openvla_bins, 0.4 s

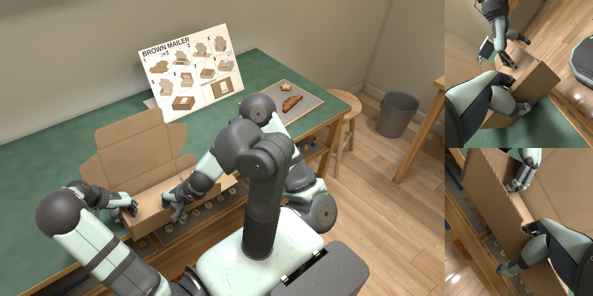R -154 201 1139, 1 73 69, -76 -44 48, 76, tips 13 -8 103, 17 83 106, 3 80 104, -10 77 102. L -296 212 1098, 0 72 69, -80 42 -44, 29, tips 12 -20 104, 18 -62 105, 4 -63 105, -10 -62 102. Base. Camera 1753, 1 -72 -70

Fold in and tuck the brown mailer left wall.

128 128 128 128 128 128 237 128 128 128 128 128 128 128 128 128 128 128 128 127 133 132 156 155 101 93 128 128 127 128 128 128 128 128 128 128 129 128 128 128 128
